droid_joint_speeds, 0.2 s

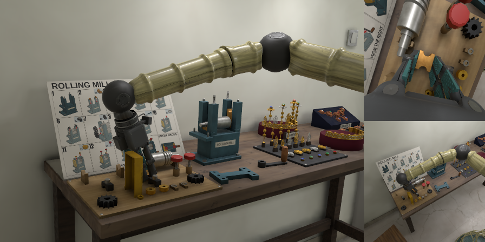R joints 102 24 65 76 102 93 -13, 854 -153 27, -17 -29 -94, -87 49 0, 36. Torso joints 541. Base. Camera 369 740 400, 37 -90 -22, -92 -39 4

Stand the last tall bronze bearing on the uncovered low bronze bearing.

[0.00, 0.00, -0.01, 0.01, -0.01, -0.01, 0.01, 1.00, 0.000, 0.000, 0.000, 0.00]
